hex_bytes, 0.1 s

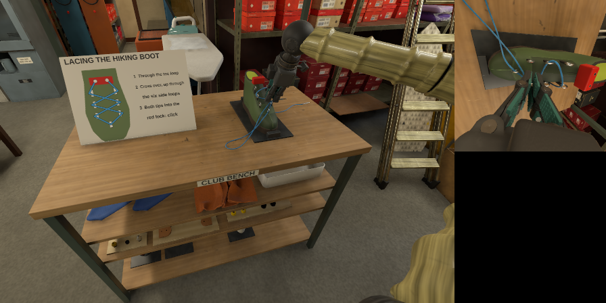R 167 339 735, -12 91 39, 1 -39 92, 5. Camera 471, 0 63 77, 100 0 0

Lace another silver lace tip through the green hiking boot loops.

7CD8138078397C68DDFFF
